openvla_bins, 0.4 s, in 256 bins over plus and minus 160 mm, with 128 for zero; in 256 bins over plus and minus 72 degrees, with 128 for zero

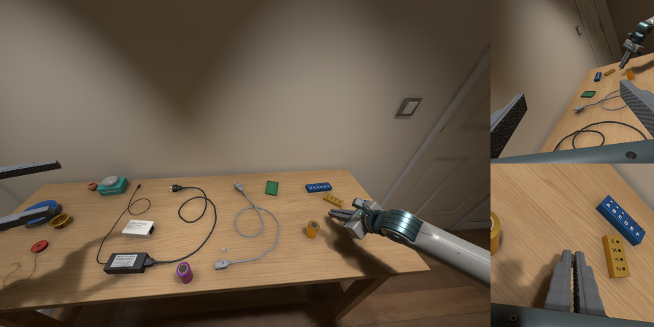R 351 199 723, -21 14 97, 75 -62 25, 5. L -469 55 434, 88 -22 41, 43 73 -53, 128. Base. Camera 1452, 0 -79 -61

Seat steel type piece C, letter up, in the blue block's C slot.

126 102 149 115 136 99 0 128 128 128 128 128 128 255 128 128 128
